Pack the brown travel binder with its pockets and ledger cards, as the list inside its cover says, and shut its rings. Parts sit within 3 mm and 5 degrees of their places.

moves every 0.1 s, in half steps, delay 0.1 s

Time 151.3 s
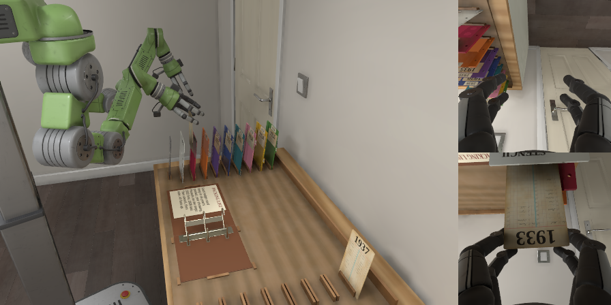C528 R469611542578560518477501597074t518453646i518543647m482541647r482461647e409606461 L452608603541591510475500597094t518555647i518445647m482445647r482554647e385604558

Re502526511
R502498497
R501498496
hold
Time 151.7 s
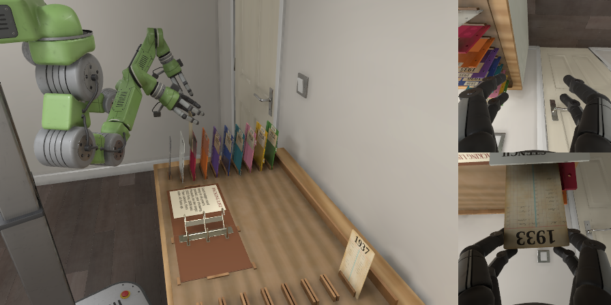C528 R469611542578560518477501597074t518453646i518543647m482541647r482461647e409608462 L452608603541591510475500597094t518555647i518445647m482445647r482554647e385604558

hold
R499498497
Re501514506
R501500498501500498500
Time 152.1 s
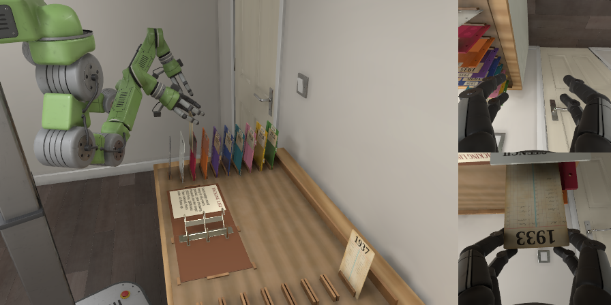C528 R469611541578560518477501597074t518453646i518543647m482541647r482461647e409608462 L452608603541591510475500597094t518555647i518445647m482445647r482554647e385604558

R504502501502500497500
R509506501505500496500
R512508501505502496500
R512512501505502496500
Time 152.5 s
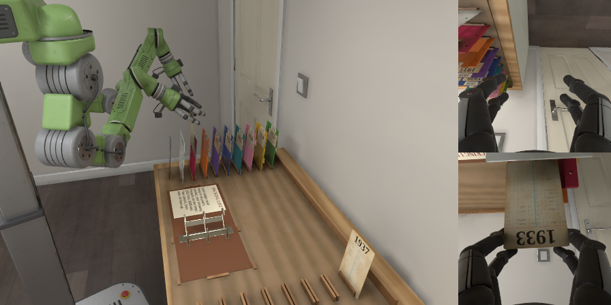C528 R471611542579558519477500597074t518453646i518543647m482541647r482461647e409609462 L452608603541591510475500597094t518555647i518445647m482445647r482554647e385604558

R508516503505500496500
R503524502
R500530500501500498500
R497536498
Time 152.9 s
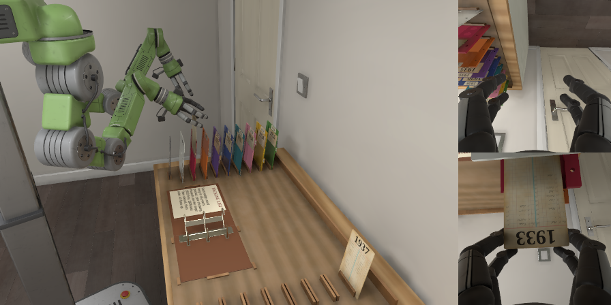C528 R473615543580556520477497597074t518453646i518543647m482541647r482461647e409611461 L452608603541591510475500597094t518555647i518445647m482445647r482554647e385604558

R497538498
R498538499
R499536497
R499528497
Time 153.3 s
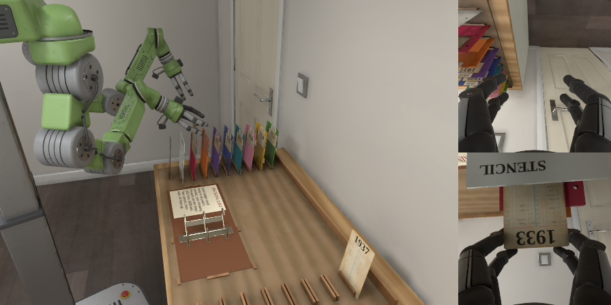C528 R472623543581556520478497597074t518453646i518543647m482541647r482461647e409613459 L452608603541591510475500597094t518555647i518445647m482445647r482554647e385604558

R499518497
hold
hold
hold
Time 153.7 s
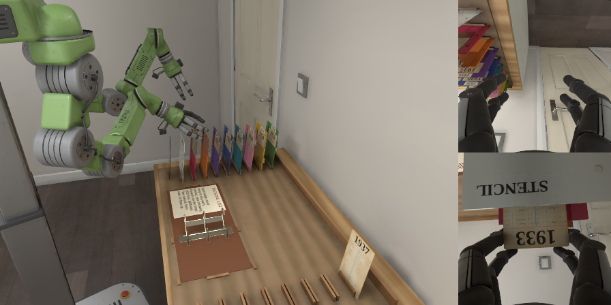C528 R472627543581556520478497597074t518453646i518543647m482541647r482461647e408614458 L452608603541591510475500597094t518555647i518445647m482445647r482554647e385604558

Rt500501500i500499500
Rt500501500i500500501
Rt500499500i500501500m500501500r500499500
Rt500498500i500501500m500502500r500498500
Rt500497500i500502500m500503500r500497500
Rt500497500i500503500m500504500r500496500
Rt500492500i500509500m500511500r500487500
Ri500509500m500511500r500487500
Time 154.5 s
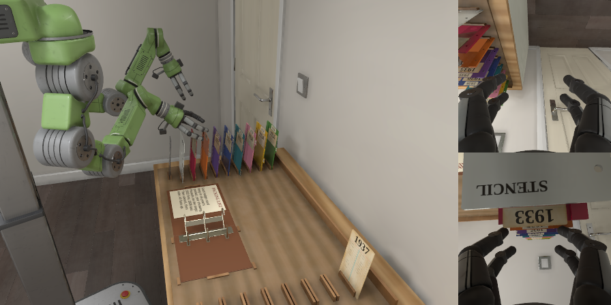C528 R472627543581556520477497597081t518449646i518546647m482545647r482457647e408614458 L452608603541591510475500597094t518555647i518445647m482445647r482554647e385604558

Rt500497500
Rm500504500
hold
Rr500499500
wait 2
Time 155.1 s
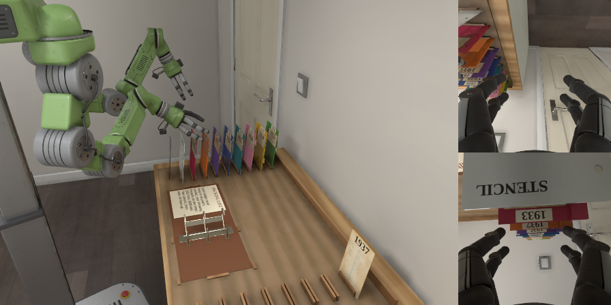C528 R472627543581556520477497597093t518445646i518554647m482555647r482445647e408614458 L452608603541591510475500597094t518555647i518445647m482445647r482554647e385604558

R499496497
R499488494
R502476482
R508466464
R515464440
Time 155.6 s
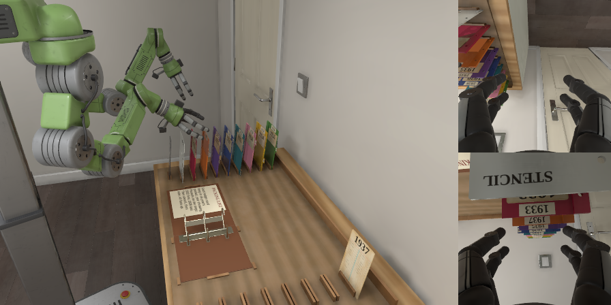C528 R473624541581556520477497597093t518445646i518554647m482555647r482445647e408614457 L452608603541591510475500597094t518555647i518445647m482445647r482554647e385604558

R519468416
R527474404
R538478409
R555486431
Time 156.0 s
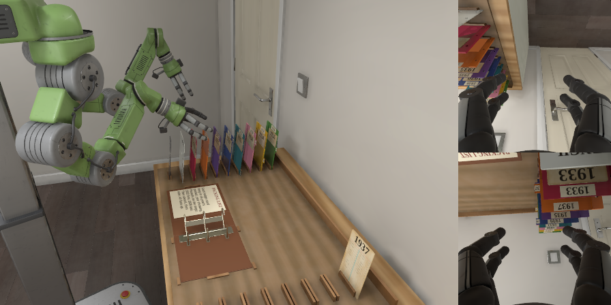C528 R478618524580556521477497597093t518445646i518554647m482555647r482445647e406613445 L452608603541591510475500597094t518555647i518445647m482445647r482554647e385604558

R575492457499502502500
R594498479
R605502494
R609504499499500502500
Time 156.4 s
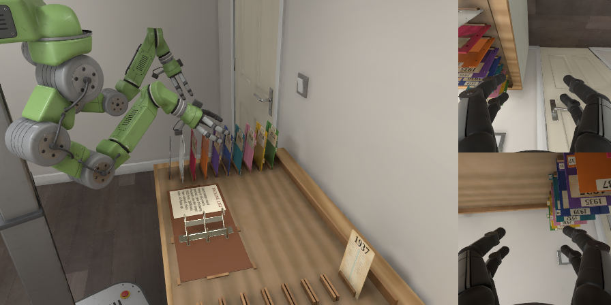C528 R495617516580557520478497597093t518445647i518554647m482555647r482445647e406613444 L452608603541591510475500597094t518555647i518445647m482445647r482554647e385604559

R609504497
R601502484499500502500
R591502465499500502500
R577502444499500502500
